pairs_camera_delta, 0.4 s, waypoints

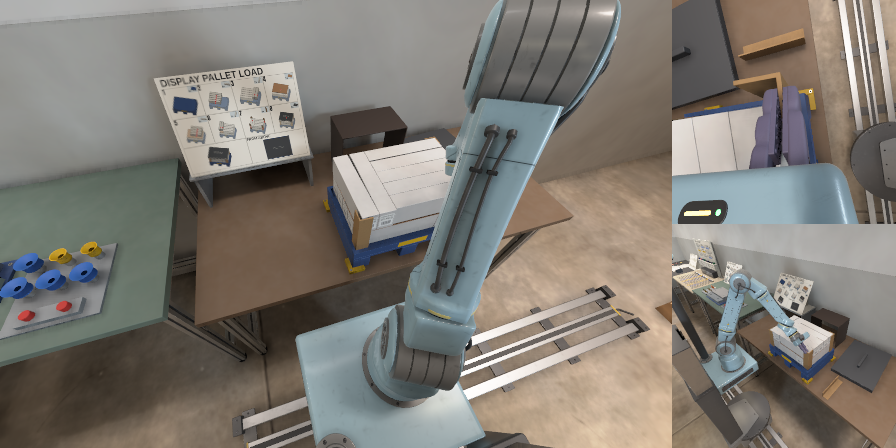R 416 -103 690, 68 20 71, 29 82 -50, 3. Base. Camera 770, 0 -60 -80

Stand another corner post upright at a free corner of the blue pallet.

position x=+0 y=+5 z=+7 rotation rx=+0.0 ry=-0.3 rz=-0.4 grip=-3 | base forward=+0 left=+0 turn_left=+0.0
